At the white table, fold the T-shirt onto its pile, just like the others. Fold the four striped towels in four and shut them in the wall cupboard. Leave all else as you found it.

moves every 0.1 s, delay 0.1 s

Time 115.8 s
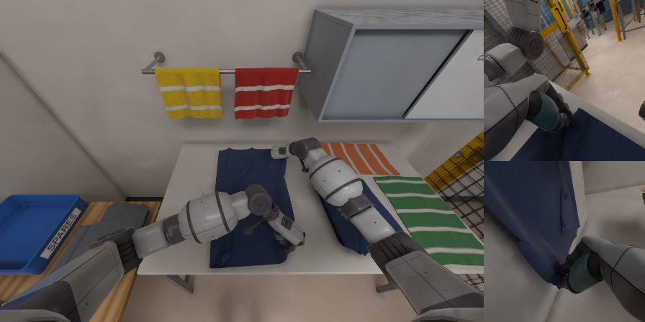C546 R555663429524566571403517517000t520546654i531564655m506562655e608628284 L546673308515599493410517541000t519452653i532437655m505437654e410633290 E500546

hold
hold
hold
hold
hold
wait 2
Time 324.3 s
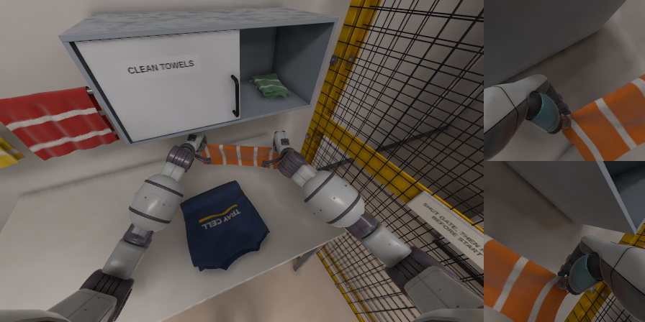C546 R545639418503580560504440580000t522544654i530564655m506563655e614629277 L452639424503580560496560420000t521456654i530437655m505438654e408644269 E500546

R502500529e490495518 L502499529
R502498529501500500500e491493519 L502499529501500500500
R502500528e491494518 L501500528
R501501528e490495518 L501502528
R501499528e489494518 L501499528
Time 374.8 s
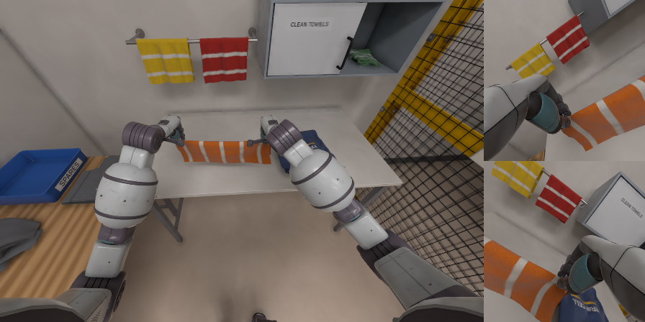C547 R526620397500593537499463593000t523544654i530563655m506562654e604631283 L433620396500593537501537407000t520456654i530438655m507437655e403644265 E500548

B488502522
B494502511
hold
hold
hold
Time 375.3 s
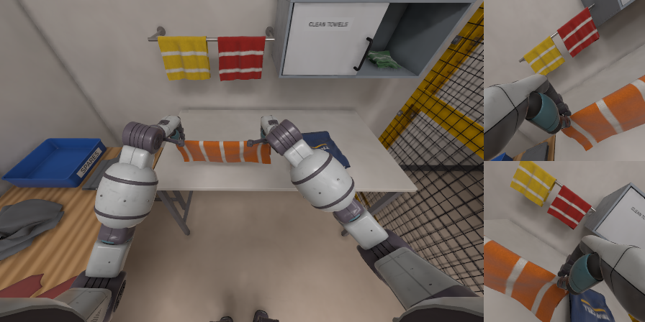C548 R526620397500593537499463593000t523544654i530563655m506561654e603631282 L433620396499593537501537407000t520456654i530438655m507437655e403644262 E500548

hold
hold
hold
hold
hold
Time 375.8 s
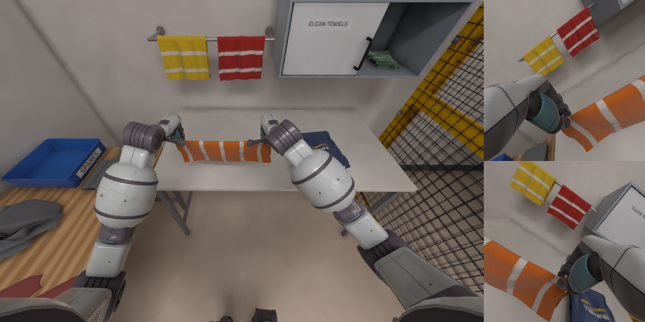C548 R526620397500593537499463593000t523544654i530563655m506561654e603631283 L433620396499593537501537407000t520456654i530438655m507437655e403644262 E500548

hold
hold
hold
hold
hold
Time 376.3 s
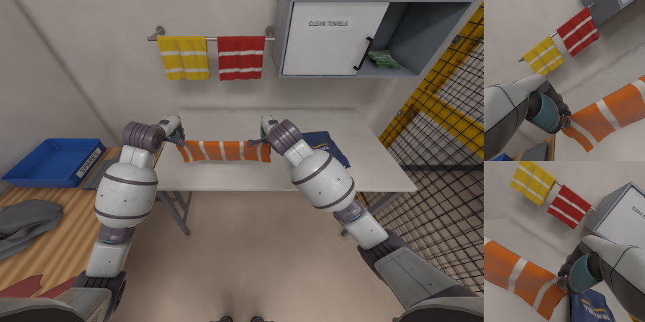C548 R526620397500593537499463593000t523544654i530563655m506561654e603631283 L433620396499593537501537407000t520456654i530438655m507437655e403644262 E500548

hold
hold
hold
hold
hold
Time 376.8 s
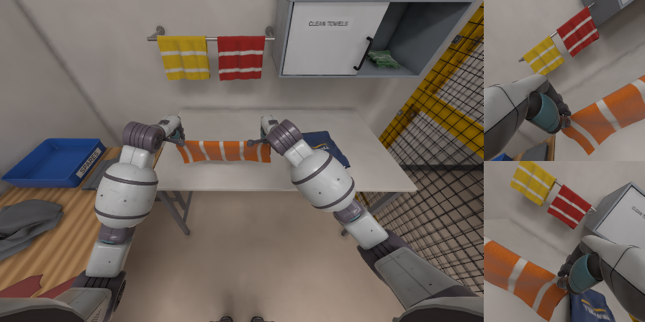C548 R526620397500593537499463593000t523544654i530563655m506561654e603631283 L433620396499593537501537407000t520456654i530438655m507437655e403644262 E500548

hold
hold
hold
hold
hold
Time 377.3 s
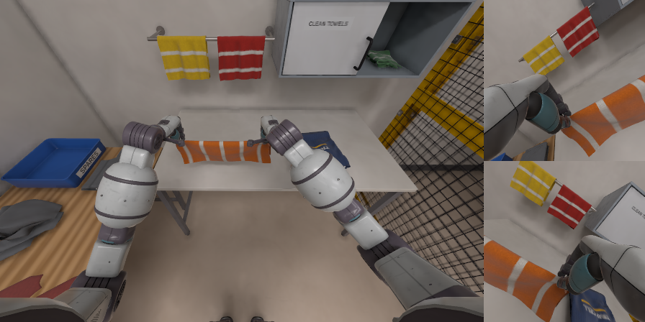C548 R526620397500593537499463593000t523544654i530563655m506561654e603631283 L433620396499593537501537407000t520456654i530438655m507437655e403644262 E500548

hold
hold
hold
hold
hold
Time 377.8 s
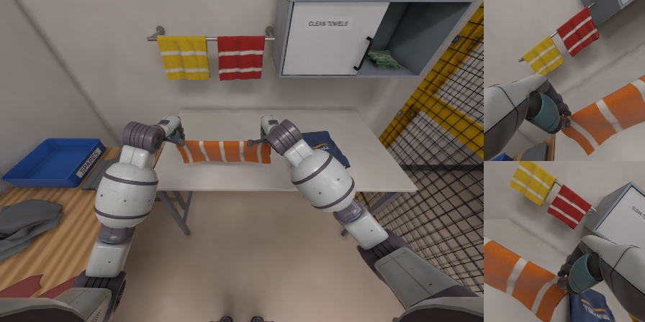C548 R526620397500593537499463593000t523544654i530563655m506561654e603631283 L433620396499593537501537407000t520456654i530438655m507437655e403644262 E500548

hold
hold
hold
hold
hold
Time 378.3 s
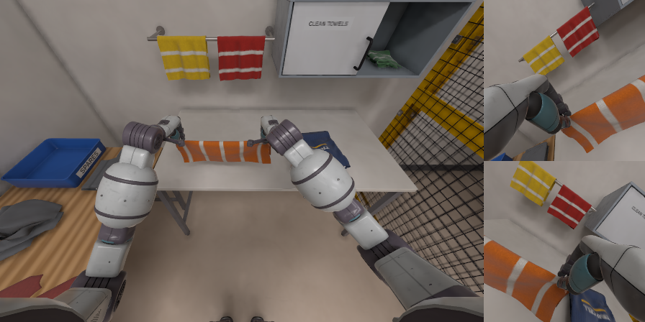C548 R526620397500593537499463593000t523544654i530563655m506561654e603631283 L433620396499593537501537407000t520456654i530438655m507437655e403644262 E500548

hold
hold
hold
hold
hold
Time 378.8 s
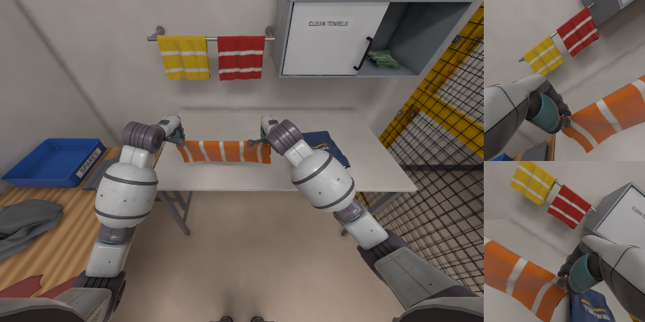C548 R526620397500593537499463593000t523544654i530563655m506561654e603631283 L433620396499593537501537407000t520456654i530438655m507437655e403644262 E500548

R500502494 L500502495
R500505487 L500505489
R500510477 L500510479
R500513470500501500500 L500514472500501500500
R501518466499501500500 L500518469499501500500
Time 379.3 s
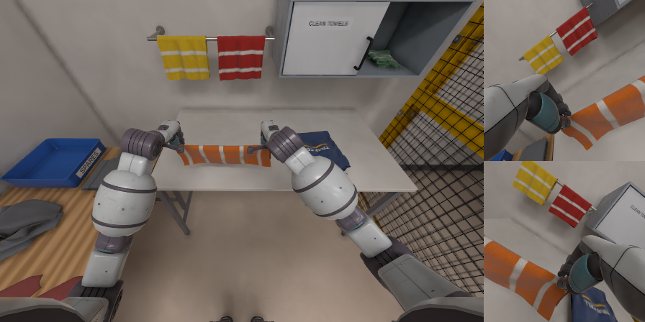C548 R526625387500593537500463593000t523544654i530563655m506561654e605635275 L433625386500593537500537407000t520456654i530438655m507437655e401646253 E500548

R501520467499501500500e509508473 L500520471
R500523471499501500500 L500523474
R500525474 L500526476499501500500
R500527476 L500527477
R500529478 L500529478
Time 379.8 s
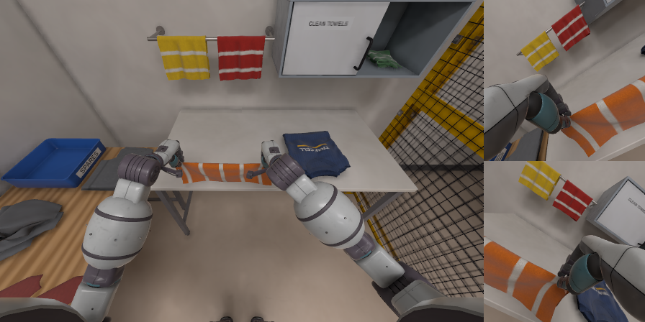C548 R526637373500593536501464593000t523544654i530563655m506561654e609639259 L434637374500593536499536407000t520456654i530438655m507437655e400649233 E500548

R500532479e505505473 L500533479
R500535481e505504474 L500535481
R500537486e503504476 L500537486
R500537491e501504479 L499537491
R500536496e499503483 L499536497
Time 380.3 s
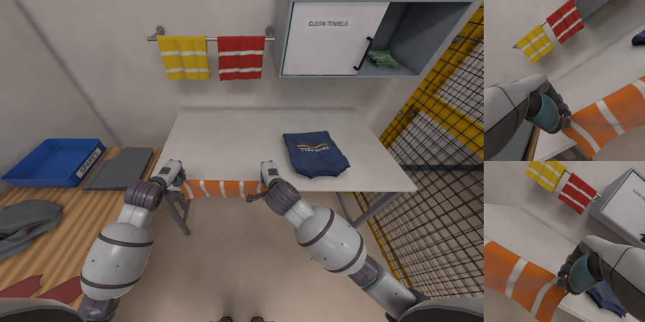C548 R526655364500593536501464593000t523544654i530563655m506561654e611642246 L433655365500593536499536407000t520456654i530438655m507437655e403650216 E500548

R500534500501500500500e498503486 L500534500501500500500
R500526501e498503490 L501526501
R500518501e498502494 L500518501501500500500
R500507505501500500500e498501500 L499507504
R500502509e498500505 L500502509
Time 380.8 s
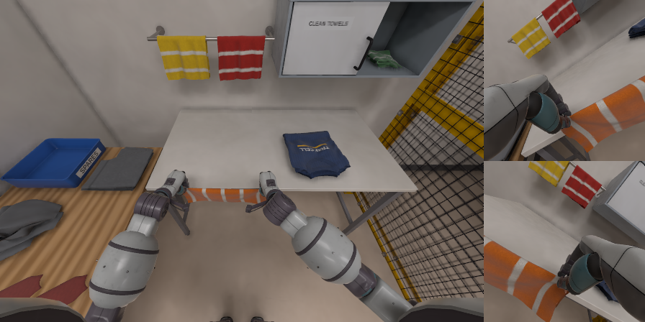C548 R526667365500593537501463593000t523544654i530563655m506561654e609643242 L433667366500593538499538407000t520456654i530438655m507437655e406651213 E500548

R500503516e496500510 L500504517
R500503524501500500500e494500515 L500503524501500500500
R500504528e493500517 L500504527
R501505528501500500500e493500517 L500505527501499500500
R501503528502500500500e493500517 L500503528502499500500
